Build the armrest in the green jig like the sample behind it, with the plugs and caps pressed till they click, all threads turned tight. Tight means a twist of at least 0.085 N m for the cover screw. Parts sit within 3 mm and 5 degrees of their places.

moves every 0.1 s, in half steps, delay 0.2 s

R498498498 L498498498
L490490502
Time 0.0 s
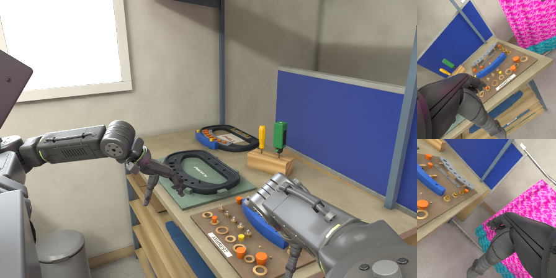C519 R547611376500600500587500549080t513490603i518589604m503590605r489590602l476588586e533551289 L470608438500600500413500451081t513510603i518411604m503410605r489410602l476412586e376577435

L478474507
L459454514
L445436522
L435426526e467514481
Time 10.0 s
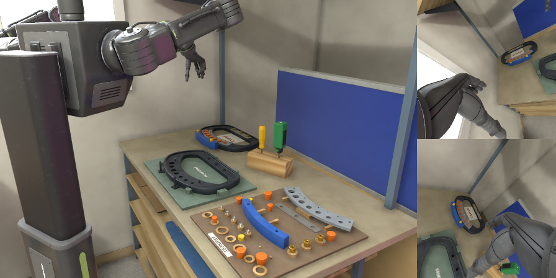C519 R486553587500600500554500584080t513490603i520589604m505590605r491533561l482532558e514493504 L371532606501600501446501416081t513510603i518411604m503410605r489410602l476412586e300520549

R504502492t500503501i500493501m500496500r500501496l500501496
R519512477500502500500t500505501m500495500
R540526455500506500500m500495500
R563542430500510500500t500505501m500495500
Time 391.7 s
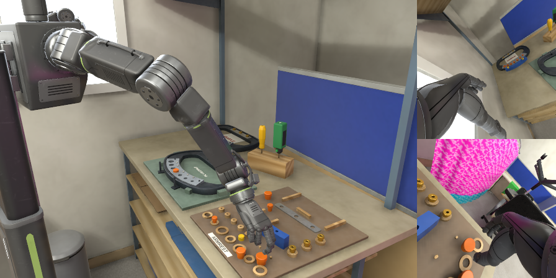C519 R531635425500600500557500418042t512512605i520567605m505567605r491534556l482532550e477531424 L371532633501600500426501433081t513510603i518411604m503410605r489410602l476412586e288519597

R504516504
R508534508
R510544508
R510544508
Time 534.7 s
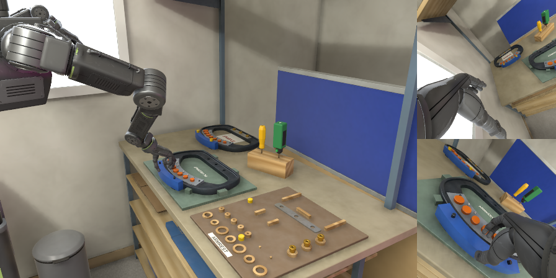C519 R454635549502600506588495548035t512516604i519563605m505563605r492534555l482533549e459544483 L352529617501600500426501433081t513510603i518411604m503410605r489410602l476412586e269516581

hold
hold
hold
R513494476498508502500t500502500i500499500m500499500e508490492
R528490455498516502500t501506499i500497499m500497499r500500499e519484477
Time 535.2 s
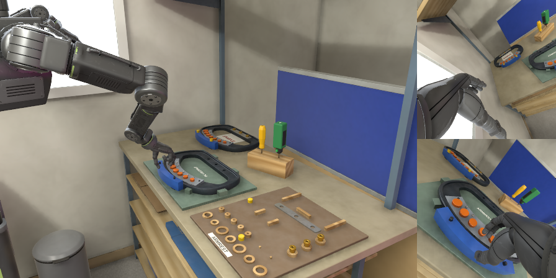C519 R454633549502600506588495548035t512516604i519563605m505563605r492534555l482533550e460543483 L352529617501600500426501433081t513510603i518411604m503410605r489410602l476412586e269516581

R547484426496528504500t500501500i500499500m500499500r500500501e530478455
R562480404494536504500t500506500i500497500m500497500r500500499e536474437
R572478387494542504500t500499501i501500501m500500501r500500501e537474427
R579478379492546504500t500503500i500499500m500498500r500500499e535472417
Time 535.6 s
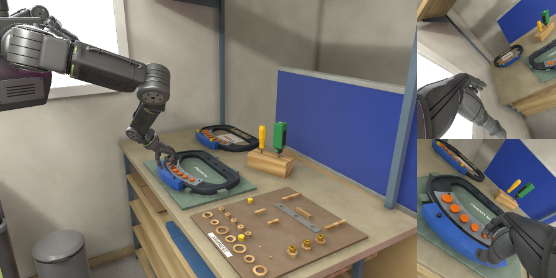C519 R460632541501600504593497538030t513519604i519561605m505561605r492534555l482533550e463540477 L352529617501600500426501433081t513510603i518411604m503410605r489410602l476412586e269516581

R579482375494548504500t500498500m500501500r500500501e531474413
R581484373496548502500t500498500e525478413
R581488371498548502500m500501500e521478409
R581490371498548500500e515480409
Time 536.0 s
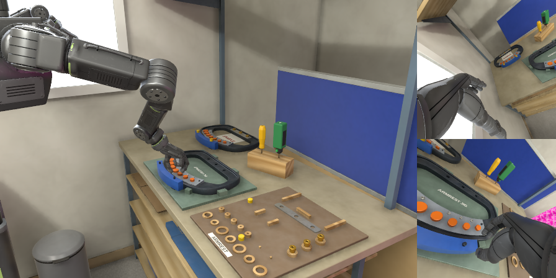C519 R474628520500600501599500511029t513519604i519560605m505561605r492534556l482533550e469536464 L352529617501600500426501433081t513510603i518411604m503410605r489410602l476412586e269516581

R581494371498548500500e509484410
R581496371500548500500e505484416
R581500371500550500500e501484420
R581500371500550500500e499484426
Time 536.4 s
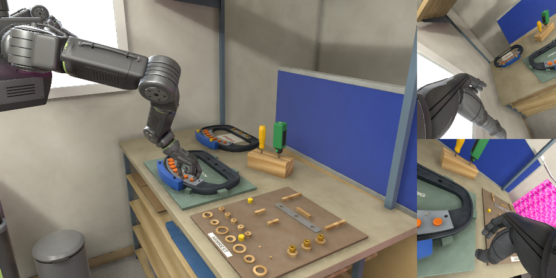C519 R485628503499600500599501488030t513518604i519560605m505561605r492534556l482533550e471533450 L352529617501600500426501433081t513510603i518411604m503410605r489410602l476412586e269516581

R581502371498550500500
R581506371498548498500
R581510373498546498500
R579514373500546498500e492498456
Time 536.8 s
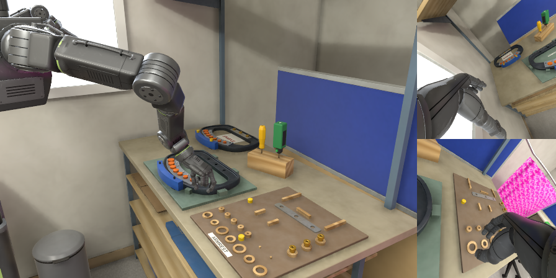C519 R499628481499600500592501460030t513518604i519560605m505561605r492534556l482533550e470531438 L352529617501600500426501433081t513510603i518411604m503410605r489410602l476412586e269516581

R579518373500544500500
R579520373500542500500
R575524381500540500500
R568526392500538498500
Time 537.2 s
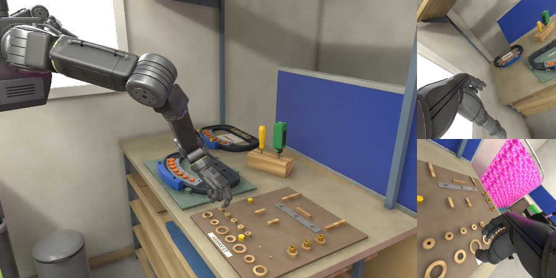C519 R510631464499600500581501442030t513518604i519560605m505561605r492534556l482533550e469531432 L352529616501600500426501433081t513510603i518411604m503410605r489410602l476412586e269516581

R549534418500532498500
R532538447498526498500
R515532473
hold
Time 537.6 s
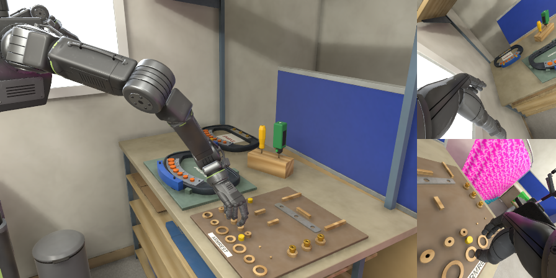C519 R519636450499600500569501428030t513518604i519560605m505561605r492534556l482533550e468535431 L353529616501600500426501433081t513510603i518411604m503410605r489410602l476412586e269516581

hold
R498502498500502500500
hold
hold
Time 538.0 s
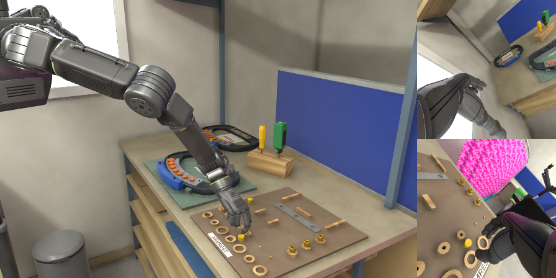C519 R520638449500600500567500426030t513518604i519560605m505561605r492534556l482533550e467537433 L353529617501600500426501433081t513510603i518411604m503410605r489410602l476412586e269516581

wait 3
R498498500
hold
hold
R506516506
R511532514e498528542
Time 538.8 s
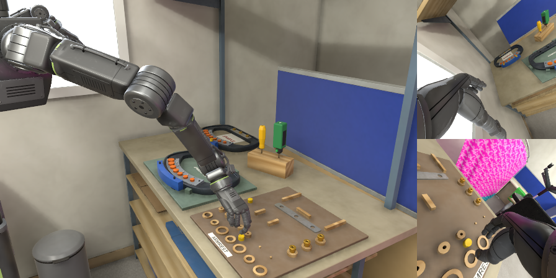C519 R520638449500600500566500425030t513518604i519560605m505561605r492534556l482533550e467537433 L352529616501600500426501433081t513510603i518411604m503410605r489410602l476412586e269516581

R515542517e496540554
R515542515
R510538508
R504532504
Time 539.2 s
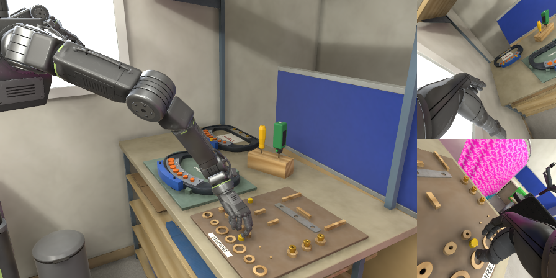C519 R522644451499600500566500425030t513518604i519560605m505561605r492534556l482533550e467542440 L353529617501600500426501433081t513510603i518411604m503410605r489410602l476412586e269517581

R500522500
hold
hold
hold
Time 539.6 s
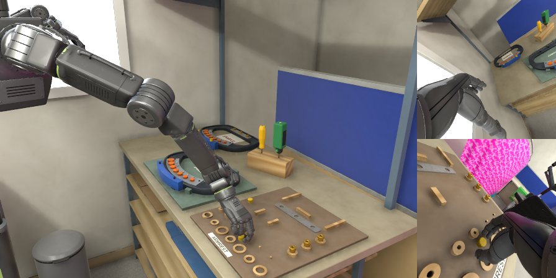C519 R522648452500600500566500425030t513518604i519560605m505561605r492534556l482533550e466546443 L352529616501600500426501433081t513510603i518411604m503410605r489410602l476412586e269517581

hold
Rt500503500i501498500m500497500
Rt500505500i501496500m500495500
Rt500505500i500496500
Rt500505500i500495500m500495500
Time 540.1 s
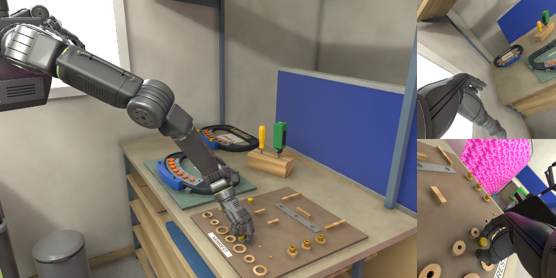C519 R522648452500600500567500425024t513521604i520558605m505558605r492534556l482533550e465547443 L352529616501600500426501433081t513510603i518411604m503410605r489410602l476412586e269517581

Rt500504500i500495500m500495500
Rt500504500i500495500m500495500
Rt500504500i500495500m500495500
Rt500504500i500495500m500495500
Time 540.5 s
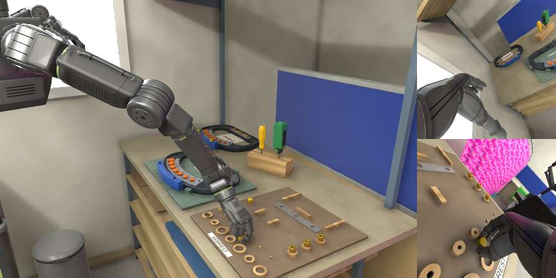C519 R522648452500600500567500425015t513525605i520553605m505553605r492534556l482533550e465547443 L352529616501600500426501433081t513510603i518411604m503410605r489410602l476412586e269517581

Rt500499500i499500500m500497500
Rt500505498i499498499m500498499r500500499
Rt501511497i499497499m500497498r500500497l501500498
Ri500496499
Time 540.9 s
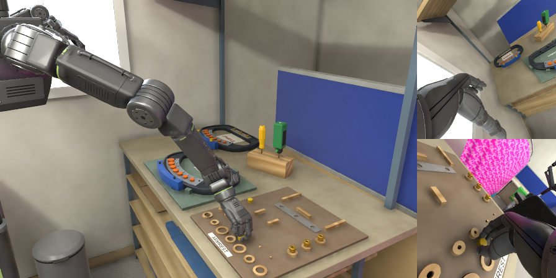C519 R522648452500600500567500425012t513525605i520551605m506550606r492534555l482533550e465547443 L352529616501600500426501433081t513510603i518411604m503410605r489410602l476412586e269517581

Rt501508498m500498499
Rt500506498m499497498r500500498l500500498
Rr500500498
Rr500500498l500500498
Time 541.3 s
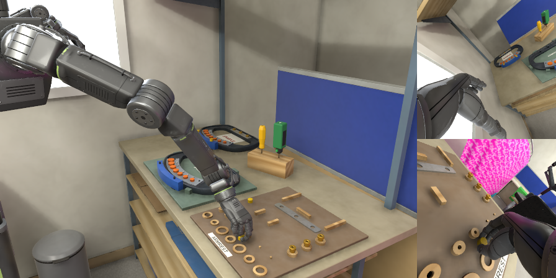C519 R522648452500600500567500425011t513527604i521552606m506551605r492534553l482533548e465547443 L352529616501600500426501433081t513510603i518411604m503410605r489410602l476412586e269517581

hold
Rr500500498l500501498
hold
R498494500
R498472500
R496446504500498498500m500498499r500501499
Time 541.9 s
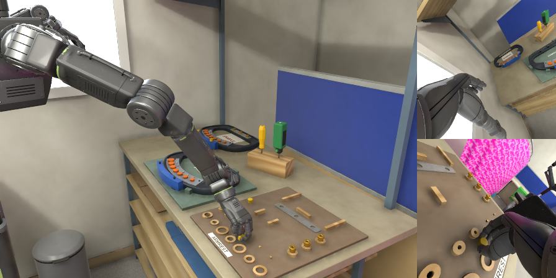C519 R522648452500600500567500425011t513527604i520551606m505550605r492534550l482534545e465547443 L352529616501600500426501433081t513510603i518411604m503410605r489410602l476412586e269517581

R485424519500492500500
R468416543500482500500
R447426574500470500500t501508498i499495498m500496499r500501499l500501499e513436466
R430440599500460500500t501509498e512450488
